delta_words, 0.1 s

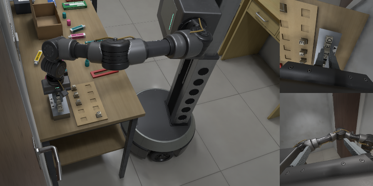R 73 575 1070, 17 7 -98, -98 -6 -18, 110. L -223 1007 771, 0 100 0, -93 0 -36, 16. Base. Camera 1070, 11 76 64, 99 -14 0

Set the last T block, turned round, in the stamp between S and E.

R right 0 L right 1 down 7 close 5 B500500500
